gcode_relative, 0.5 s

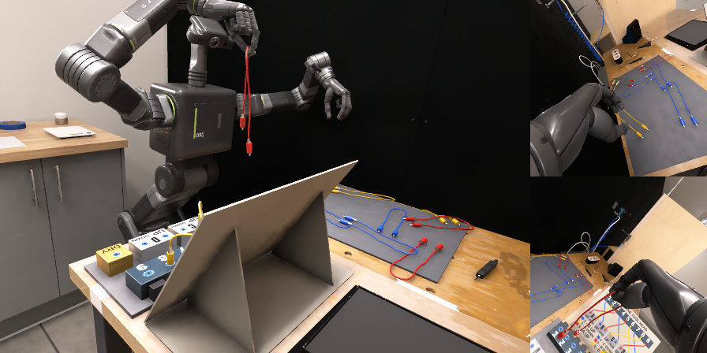R 410 -172 1335, 42 16 -89, 83 34 45, 0, tips 16 42 125, 24 47 125, 7 47 125, -10 43 56, -22 42 51. L 440 291 1156, 9 -17 -98, -100 0 -9, 27, tips 15 -26 124, 23 -68 125, 6 -68 126, -10 -40 66, -21 -39 59. Base. Camera 957 -809 1292, -56 76 -32, 79 61 8

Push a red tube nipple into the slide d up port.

T2 G91 G1 X0.0 Y0.0 Z0.0 A0.0 B0.0 C0.0 S27.5
M100 (base) 0.0 -0.1 1.4
